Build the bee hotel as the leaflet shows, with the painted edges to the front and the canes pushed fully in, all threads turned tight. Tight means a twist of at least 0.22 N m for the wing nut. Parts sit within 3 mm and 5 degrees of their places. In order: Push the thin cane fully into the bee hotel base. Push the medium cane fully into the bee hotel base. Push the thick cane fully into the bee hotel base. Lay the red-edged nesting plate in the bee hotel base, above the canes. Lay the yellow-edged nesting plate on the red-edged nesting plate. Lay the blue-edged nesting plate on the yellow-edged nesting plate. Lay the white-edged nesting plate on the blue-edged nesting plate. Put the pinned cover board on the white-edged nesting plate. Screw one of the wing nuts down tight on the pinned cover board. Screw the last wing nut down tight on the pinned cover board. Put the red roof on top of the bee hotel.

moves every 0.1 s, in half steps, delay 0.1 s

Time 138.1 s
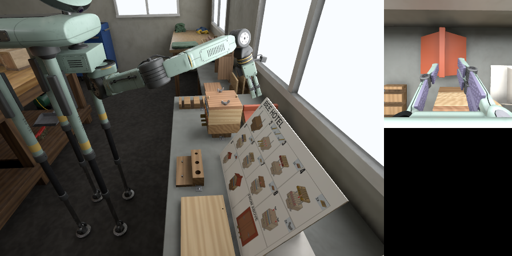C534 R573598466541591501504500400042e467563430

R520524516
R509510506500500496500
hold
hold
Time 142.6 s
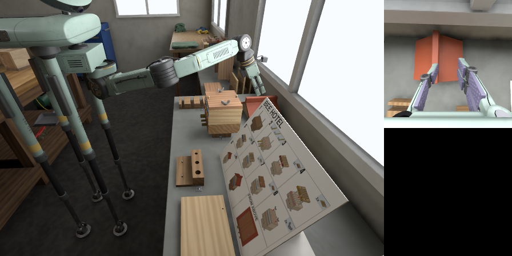C534 R582602483547588504508501400042e474566440

hold
R500500500
hold
R505504508500500500492
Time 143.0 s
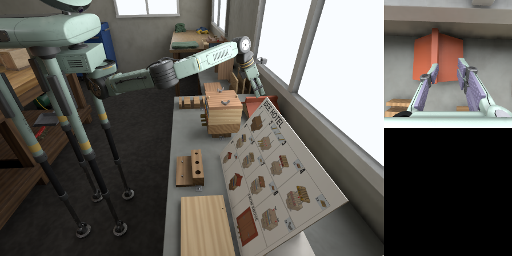C534 R582604483547588504508501400042e474567439

R513510525
R524520542
R530528552
R531534542
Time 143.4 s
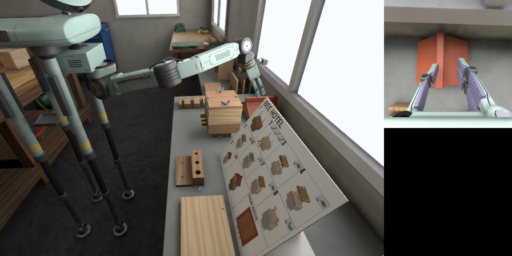C534 R585607489547588504508501400042e477568444

R529542524
R523542509
R517534504
R509522499
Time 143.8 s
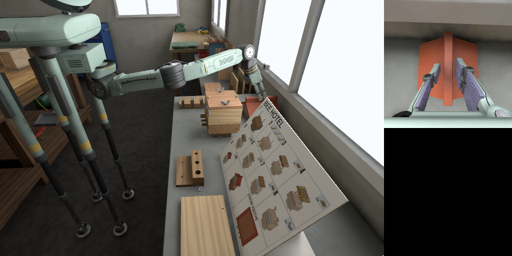C534 R591615494547588504508501400034e481573452

R504510500
hold
hold
R500500500500500500466
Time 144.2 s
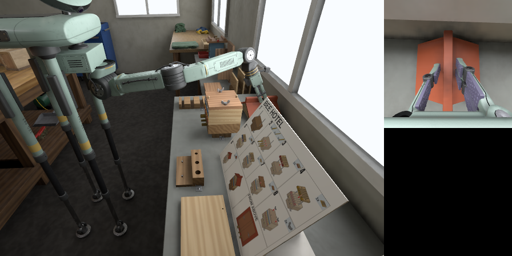C534 R591617494547588504508500400034e481574453

hold
hold
hold
hold
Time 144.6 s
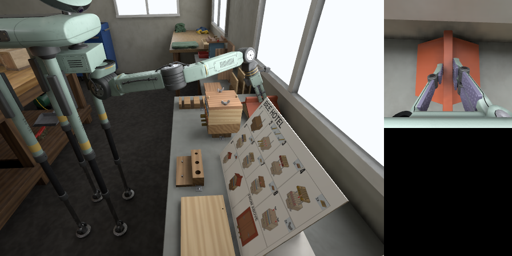C534 R591617494547588504508500400020e481574453

hold
hold
hold
hold
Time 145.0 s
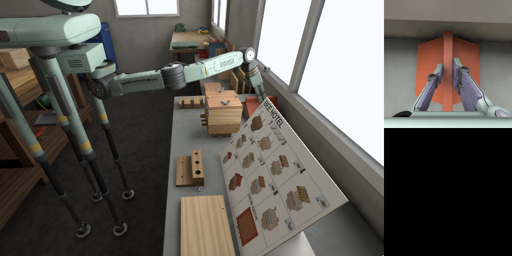C534 R591617494547588504508500400019e481574453

hold
R500480500
R499454503
R495416508
R489390512
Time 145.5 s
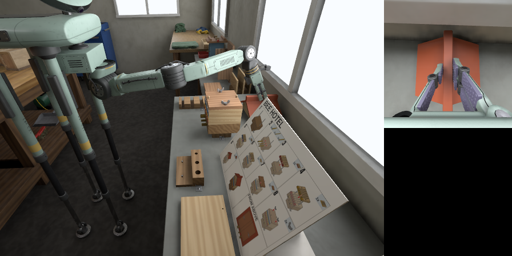C534 R592613494547588504508501400019e481572454

R485372517
R479362523
R464368522
R450378518500502500500
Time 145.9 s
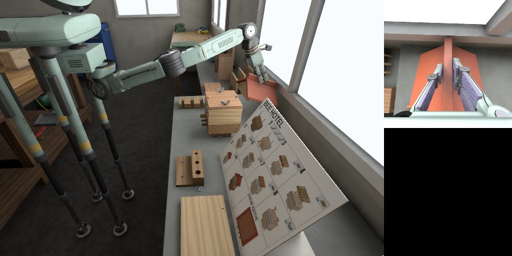C534 R588589497547588504508501400019e480561462

R426400514e472456470
R404418509e472480437
R385440502500502500500e465488411
R377464497
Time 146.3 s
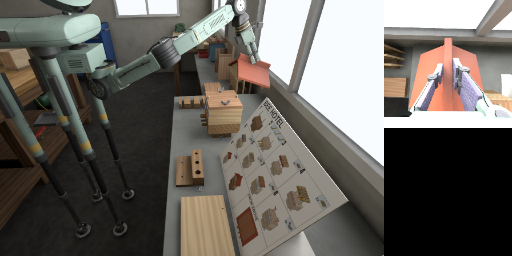C534 R573567500547588503507500400019e474552456

R374484495
R375496494499502503500
R393500492
R416502494
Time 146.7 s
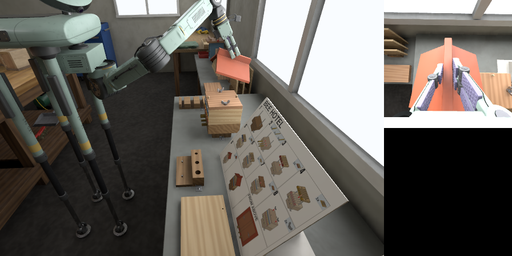C534 R548562499548588503505500400019e464549437

R440502495
R461502498
R481502500501502502500
hold
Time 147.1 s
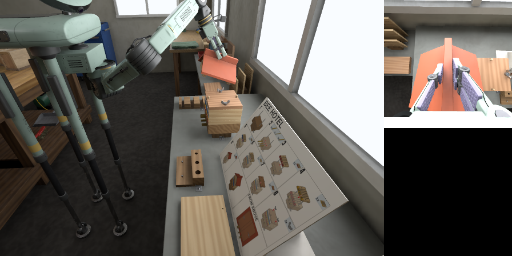C534 R534562498547588502505500400019e459548430

hold
hold
R498498482501500497500
R497498462500500493500
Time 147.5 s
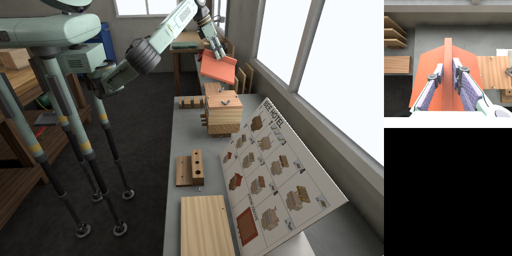C534 R533562498547588502504500400019e458548430

R496498434501498487500e468526445
R495498418501498483500
R496498403502500480500
R495498399502500480500
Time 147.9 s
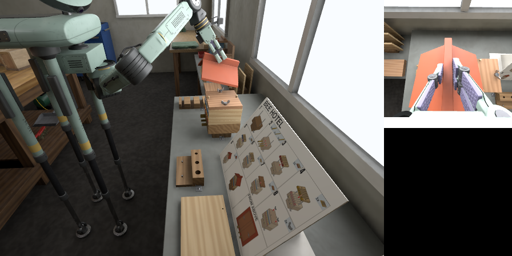C534 R533562483556583503505501400019e452552419

R494498400500500481500
R495500402500502481500
R496498411500502481500
R494500423501500483500
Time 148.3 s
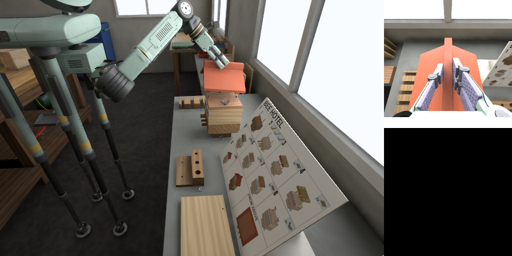C534 R532562462568573504504501400019e439562404

R496510446500500488500
R498518466500500493500
R498524485
R498522494
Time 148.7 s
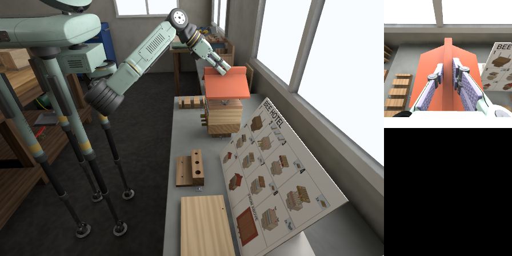C534 R532565452574567504505501400019e430570397

R500520500e501522494
R499516503e502518496
R499510503e498508497
hold
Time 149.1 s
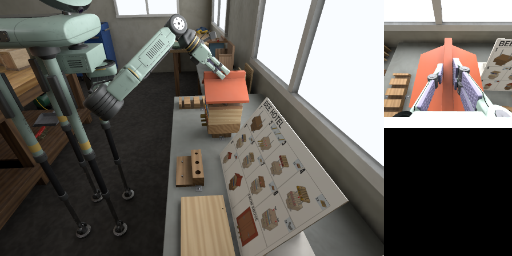C534 R532569452574567504505501400019e430574396

R500500500
hold
hold
R500504500
R500508500501500497500
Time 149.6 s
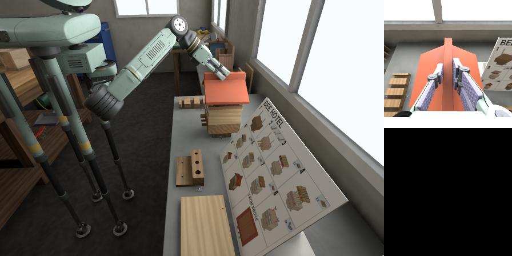C534 R532570452573568504505501400019e429574396

R500508500
hold
hold
R502502499500500500514
hold
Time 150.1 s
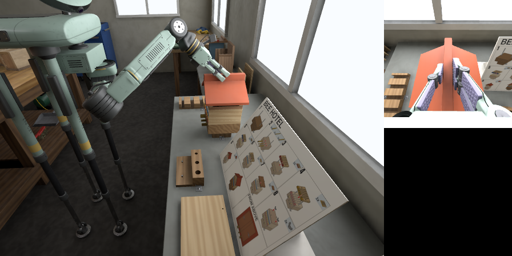C534 R532571451574567504505501400019e429575396

hold
hold
hold
hold
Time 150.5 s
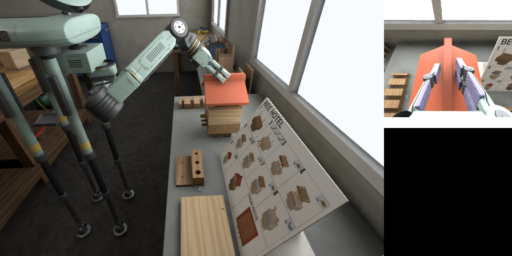C534 R532571451574567504505501400034e429575396

R498498501500500500526
R487488501
R473476498
R456460497
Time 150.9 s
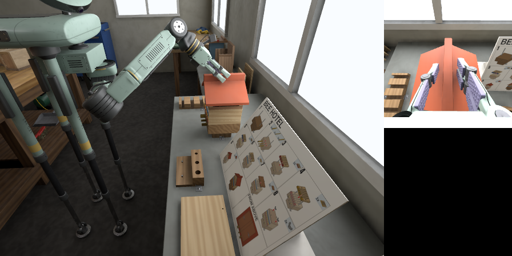C534 R531570452574567504505501400044e429575396

R446450496
R445450499
R452458499
R467468500
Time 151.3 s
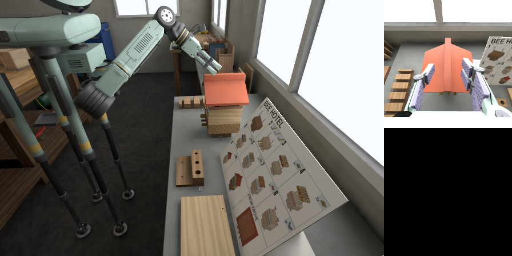C534 R521561451574567504505501400060e423571395

R480482498
R490490499
hold
hold
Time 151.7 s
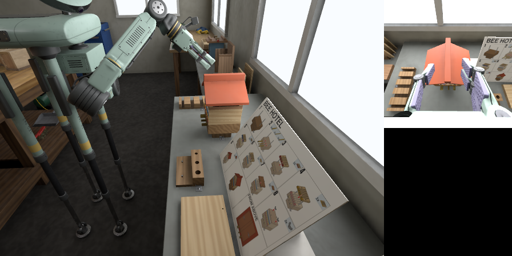C534 R515556451574567504505501400060e420568394

hold
hold
hold
hold
